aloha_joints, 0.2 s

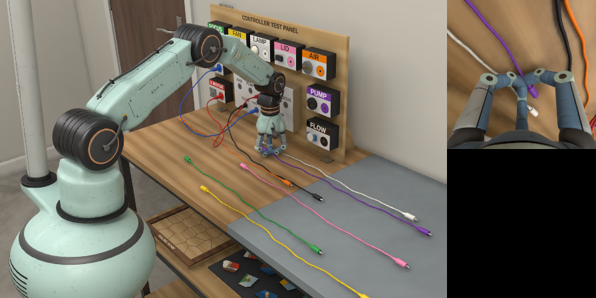R joints -9 59 64 -1 50 -106, 619 106 -3, 0 0 -100, -43 90 0, 0, tips 0 1 131, 9 6 131, -8 6 130. Torso joints 290. Base. Camera -428 -1063 828, 53 72 -45, 79 -62 -7
[-0.161, 1.021, 1.118, -0.019, 0.879, -1.844, 0.00, 0.000, 0.001, 0.131, 0.009, 0.006, 0.131, -0.008, 0.006, 0.130, 0.290, 0.000, 0.000, 0.000]

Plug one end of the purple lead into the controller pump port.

[-0.161, 1.023, 1.118, -0.020, 0.879, -1.843, 0.01, 0.000, 0.013, 0.122, -0.006, -0.003, 0.119, 0.007, -0.004, 0.118, 0.290, 0.000, 0.000, 0.000]
